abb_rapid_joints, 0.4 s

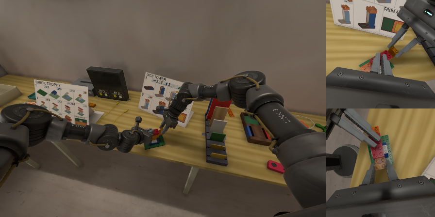R joints 88 19 -116 74 -42 20 -123, 598 -95 100, -3 44 -90, 100 8 1, 30. L joints 83 15 -125 99 0 -41 -75, 589 -26 114, 63 -53 -57, -65 -76 0, 6. Torso joints 777. Base. Camera 130 -15 699, 73 -13 -67, -18 -98 0
T_ROB_R: MoveAbsJ [88.3,19.1,-116.3,74.2,-41.8,20.4,-122.7], vmax, fine, tool0;
T_ROB_R: g_MoveTo 30.1;
T_ROB_L: MoveAbsJ [82.6,15.0,-125.2,99.2,-0.1,-41.4,-75.0], vmax, fine, tool0;
T_ROB_L: g_MoveTo 6.2;
Set_torso [776.7];
Set_base [0.0,0.0,0.0];

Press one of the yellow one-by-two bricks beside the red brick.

T_ROB_R: MoveAbsJ [87.6,18.2,-116.9,72.2,-41.9,21.5,-123.3], vmax, fine, tool0;
T_ROB_R: g_MoveTo 0.0;
T_ROB_L: MoveAbsJ [82.2,14.4,-125.4,97.9,-1.8,-40.3,-74.1], vmax, fine, tool0;
T_ROB_L: g_MoveTo 8.1;
Set_torso [775.6];
Set_base [-0.1,0.0,0.0];
